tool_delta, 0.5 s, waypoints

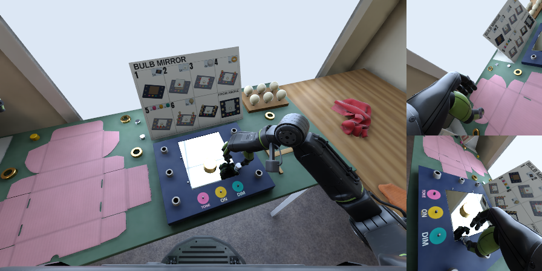R 112 511 295, 0 100 -1, -91 0 42, 32, tips 14 23 124, 24 70 125, 6 70 125, -10 41 61, -22 40 56. L -481 268 265, 1 100 1, -19 1 -98, 45, tips 15 -17 124, 21 -77 125, 4 -77 125, -12 -78 122, -27 -80 109. Base. Head 0 52. Camera 578, 0 78 62, 100 0 0

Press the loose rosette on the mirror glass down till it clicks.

R497512512500500500501t500500500m501500500r500500503l501500503 L500499500500500500501t500500500i500500500m500500500r500500500l500500500 B500500500 E504499
